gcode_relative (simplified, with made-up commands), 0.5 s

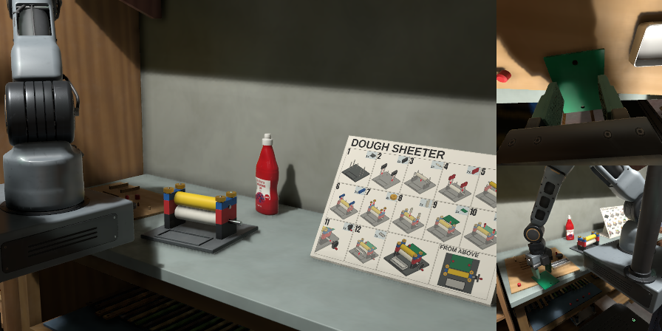R 278 348 42, 1 -4 -100, 21 -98 4, 50. Base. Camera -605 -1067 483, 74 64 -22, 66 -75 0

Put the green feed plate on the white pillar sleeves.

G91 G1 X-18.8 Y1.9 Z8.7 A-12.3 B-2.9 C14.9 S19.2
